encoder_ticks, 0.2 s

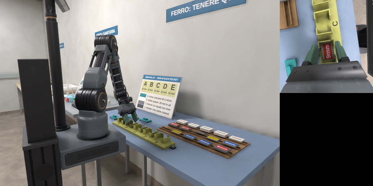R joints -41 26 131 -39 56 -23, 323 100 49, 7 -64 -77, -99 -11 0, 49. Torso joints 524. Base. Camera -182 -823 395, 52 84 -17, 85 -53 -2
1578,2338,3543,1600,2682,1788,49,524,0,0,2048

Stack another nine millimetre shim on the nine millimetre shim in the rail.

1605,2312,3534,1594,2701,1750,54,524,0,0,2048
